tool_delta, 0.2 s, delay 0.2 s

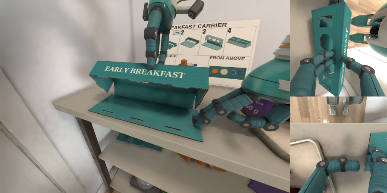R 202 165 146, -10 99 4, -94 -11 33, 36, tips 0 28 105, 12 81 143, -12 81 144. L 18 38 234, -16 90 -40, -31 -43 -85, 19, tips 0 15 145, 12 -21 146, -12 -21 147. Base. Head 20 28. Camera 169, 0 47 88, 100 0 0

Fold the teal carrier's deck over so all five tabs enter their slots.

R501497507505501500486t500500500i500494503m500495503 L499510528524500500499t500501500i500501501m500502500 B500500500 E501500
